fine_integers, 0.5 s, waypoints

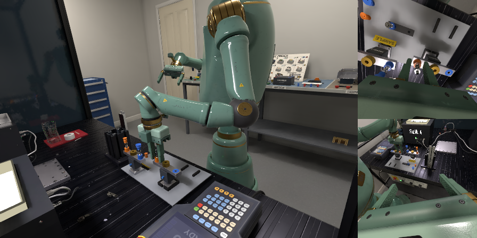R 321 -109 295, 23 82 -53, 97 -19 13, 110. L 293 377 103, -1 0 -100, -85 53 1, 30. Base. Camera 109 954 450, 15 -93 -33, -99 -13 -8
32115,-10877,29546,-17702,-15677,-11022,11000,29264,37681,10262,15110,-27417,-10,3042,0,0,0

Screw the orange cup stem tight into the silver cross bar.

32078,-10900,29523,-17689,-15649,-11032,11000,29273,37610,10297,22861,-21460,-55,42,-3,-4,0
